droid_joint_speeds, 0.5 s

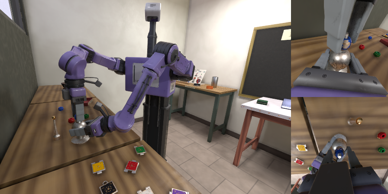R joints 109 16 65 71 86 95 -138, 586 -73 113, 0 0 -100, -38 -92 0, 48. L joints 114 -7 15 83 123 -62 43, 587 -77 54, 30 -92 -26, -95 -31 0, 59. Torso joints 724. Base. Camera 913 399 343, -86 -43 -26, -46 89 4

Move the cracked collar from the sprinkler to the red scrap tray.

[0.00, 0.00, 0.00, -0.01, 0.00, 0.00, 0.00, 0.66, 0.00, 0.00, 0.00, 0.00, 0.00, 0.00, 0.00, 0.48, 0.000, 0.000, 0.000, 0.000]
